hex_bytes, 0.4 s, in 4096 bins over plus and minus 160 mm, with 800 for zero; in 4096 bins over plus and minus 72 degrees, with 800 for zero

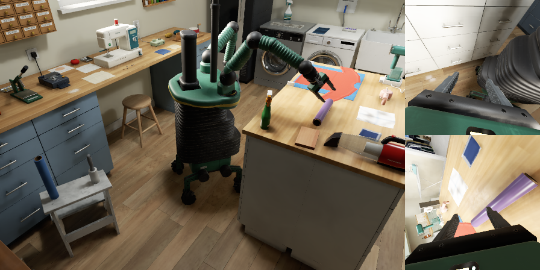R 731 733 1475, 70 69 17, -63 71 -31, 76. L 281 1049 2155, 27 75 -60, -91 0 -42, 76. Base. Camera 1785, 0 57 82, 100 0 0

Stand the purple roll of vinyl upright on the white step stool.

8188188017FD7D68554F38078028038008008004F77FF7FD7FF
